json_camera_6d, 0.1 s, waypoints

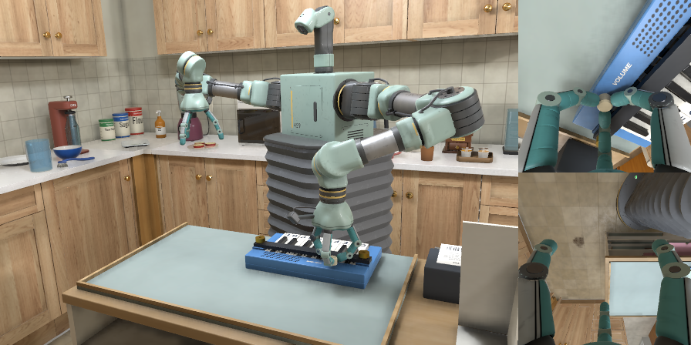R -212 -121 1525, 4 97 23, 55 17 -82, 142, tips 0 -82 147, 71 41 147, -71 41 147. L 170 207 1040, 4 97 23, -59 -16 79, 19, tips 0 18 132, 15 -8 131, -15 -8 132. Base. Camera 505, -4 -97 -23
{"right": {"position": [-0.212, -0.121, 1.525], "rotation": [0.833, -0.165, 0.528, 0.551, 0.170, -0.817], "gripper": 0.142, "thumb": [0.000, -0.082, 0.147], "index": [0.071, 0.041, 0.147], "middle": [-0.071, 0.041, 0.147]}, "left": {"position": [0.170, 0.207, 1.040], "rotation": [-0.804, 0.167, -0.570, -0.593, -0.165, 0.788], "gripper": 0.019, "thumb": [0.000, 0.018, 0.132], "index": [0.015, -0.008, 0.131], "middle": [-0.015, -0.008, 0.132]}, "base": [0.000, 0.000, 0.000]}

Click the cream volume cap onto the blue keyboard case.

{"right": {"position": [-0.211, -0.121, 1.525], "rotation": [0.833, -0.163, 0.528, 0.551, 0.169, -0.817], "gripper": 0.142, "thumb": [0.000, -0.082, 0.147], "index": [0.071, 0.041, 0.147], "middle": [-0.071, 0.041, 0.147]}, "left": {"position": [0.171, 0.207, 1.040], "rotation": [-0.811, 0.170, -0.560, -0.584, -0.168, 0.794], "gripper": 0.004, "thumb": [0.000, 0.017, 0.132], "index": [0.012, -0.007, 0.130], "middle": [-0.013, -0.008, 0.131]}, "base": [0.000, 0.000, 0.000]}
